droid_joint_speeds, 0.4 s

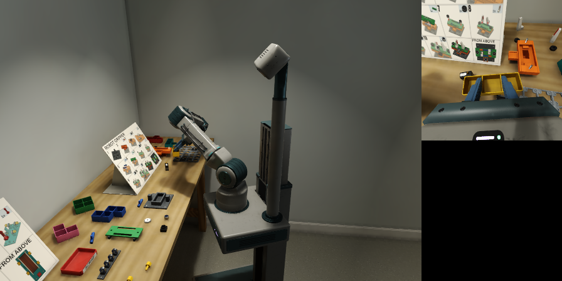R joints 49 55 -61 95 94 90 53, 243 -571 100, 73 -11 -67, -16 -99 0, 43. Torso joints 480. Base. Camera 416 1083 771, -22 -91 -35, -97 24 -2

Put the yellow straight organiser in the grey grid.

[0.16, 0.18, 0.05, -0.29, 0.26, -0.26, 0.36, 0.70, 0.000, 0.000, 0.000, 0.000]
